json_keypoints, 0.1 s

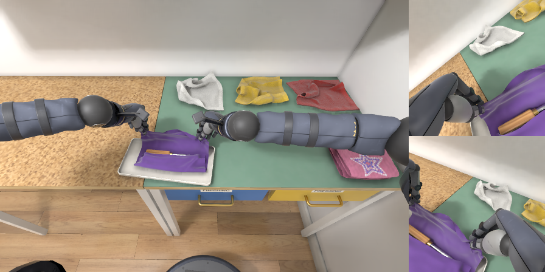R 523 52 889, -3 41 -91, 99 16 4, 0, tips 14 44 125, 22 54 127, 4 53 127, -13 47 122, -27 49 109. L 533 245 890, 2 -10 -99, -100 4 -3, 0, tips 15 -41 125, 20 -52 126, 3 -50 126, -13 -47 122, -27 -49 109. Base. Head 5 52. Camera 125 6 1400, 61 5 -79, 9 -100 0
{"right": {"points": [527.2, 3.2, 998.5, 513.2, 50.5, 888.6, 532.9, 53.7, 889.3], "thumb": [13.9, 43.6, 125.3], "index": [21.7, 54.3, 126.7], "middle": [4.2, 52.7, 126.7], "ring": [-12.8, 46.7, 121.8], "little": [-27.4, 49.2, 109.0]}, "left": {"points": [530.6, 256.9, 1008.9, 523.3, 245.3, 889.3, 543.3, 244.4, 889.8], "thumb": [14.9, -40.9, 125.2], "index": [19.8, -52.4, 126.1], "middle": [3.5, -49.6, 126.0], "ring": [-12.8, -46.6, 121.9], "little": [-27.3, -49.1, 109.0]}, "base": [0.0, 0.0, 0.000], "head": [0.086, 0.906]}

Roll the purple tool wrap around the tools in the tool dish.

{"right": {"points": [537.5, 3.3, 992.3, 523.4, 50.4, 882.4, 543.1, 53.7, 883.1], "thumb": [17.4, 68.8, 115.2], "index": [19.9, 36.7, 120.1], "middle": [4.7, 44.8, 122.8], "ring": [-12.8, 46.6, 121.8]}, "left": {"points": [544.1, 254.3, 996.9, 536.5, 244.9, 877.1, 556.6, 243.9, 877.6], "thumb": [17.5, -64.7, 115.0], "index": [19.9, -37.7, 120.1], "middle": [4.6, -41.9, 121.7], "ring": [-12.7, -47.1, 121.5], "little": [-27.2, -49.1, 109.0]}}
